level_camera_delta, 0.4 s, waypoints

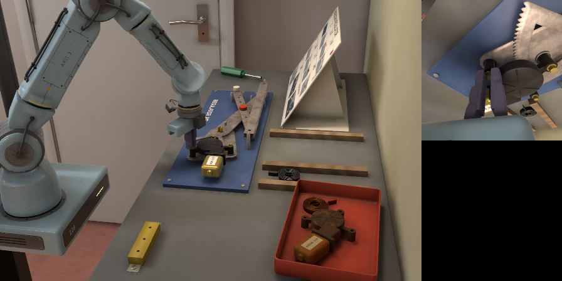R -81 672 1303, 1 100 0, 60 0 80, 8. Base. Camera 727, -2 46 89, 100 4 0

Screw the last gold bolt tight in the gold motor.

R501501500501525501515 B500500500
